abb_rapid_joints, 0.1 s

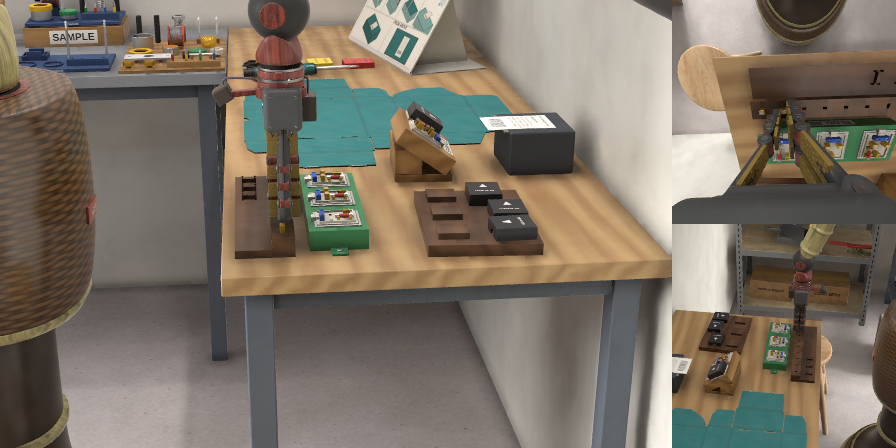R joints 10 16 41 101 0 22 -15, 493 -78 54, 0 0 -100, -9 100 0, 8. Torso joints 229. Base. Camera 569 -1565 603, 0 93 -36, 100 0 -1
MoveAbsJ [9.7,15.7,41.4,100.8,0.1,21.7,-14.8], vmax, fine, tool0;
g_MoveTo 7.7;
Set_torso [228.9];
Set_base [0.0,0.0,0.0];

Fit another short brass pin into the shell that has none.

MoveAbsJ [9.7,13.5,40.4,102.0,0.1,23.7,-14.8], vmax, fine, tool0;
g_MoveTo 0.0;
Set_base [0.1,0.0,0.0];
